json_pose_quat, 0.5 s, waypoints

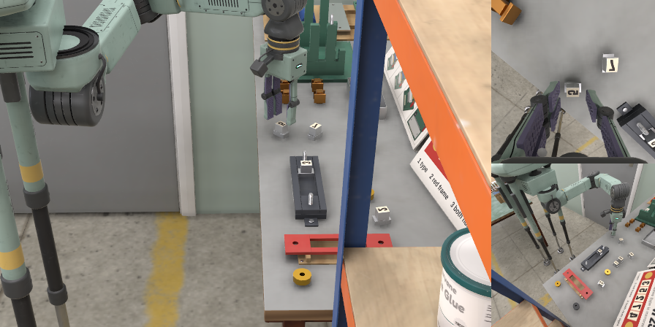R 636 139 836, 0 0 -100, 63 -78 0, 38. Camera 421 -1228 1601, 8 84 -54, 99 -10 -1
{"arm": {"position": [0.636, 0.139, 0.836], "rotation": [0.001, 0.942, 0.335, -0.001], "gripper": 0.038}}

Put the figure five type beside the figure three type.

{"arm": {"position": [0.636, 0.140, 0.814], "rotation": [-0.002, 0.938, 0.346, -0.001]}}
